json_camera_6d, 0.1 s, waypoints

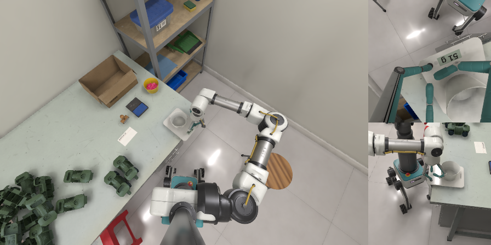R 79 15 1042, 0 36 93, -100 -7 3, 9, tips 0 0 199, 14 8 146, -14 8 146. Camera 1015, 0 -36 -93
{"arm": {"position": [0.079, 0.015, 1.042], "rotation": [-0.077, 0.930, -0.359, -0.997, -0.071, 0.029], "gripper": 0.009, "thumb": [0.000, 0.000, 0.199], "index": [0.014, 0.008, 0.146], "middle": [-0.014, 0.008, 0.146]}}

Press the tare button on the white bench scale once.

{"arm": {"position": [0.079, 0.018, 1.050], "rotation": [-0.077, 0.930, -0.358, -0.997, -0.071, 0.030], "gripper": 0.009, "thumb": [0.000, 0.000, 0.199], "index": [0.014, 0.008, 0.145], "middle": [-0.014, 0.008, 0.146]}}
